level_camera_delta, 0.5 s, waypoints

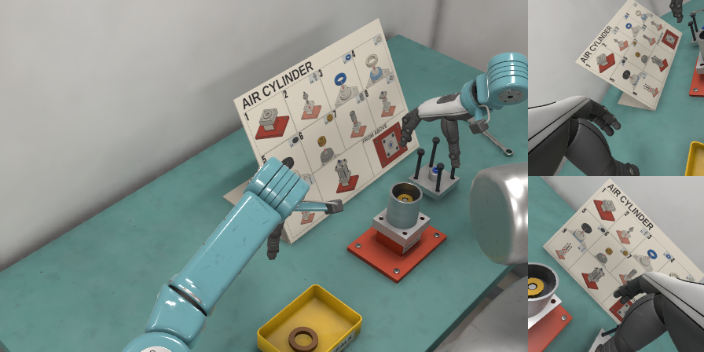R 317 853 1052, 0 100 -1, -76 0 65, 92, tips 15 -7 125, 24 101 126, 6 101 125. L 5 832 806, 0 100 0, 26 0 -97, 57, tips 15 -10 124, 21 -83 126, 4 -83 125. Base. Camera 1005, 0 66 75, 100 0 0

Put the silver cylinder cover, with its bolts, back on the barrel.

R539521565500509499499t500500500i500500500m500500500 L500500500500500500501t500500500i500500500m500500500 B500500500
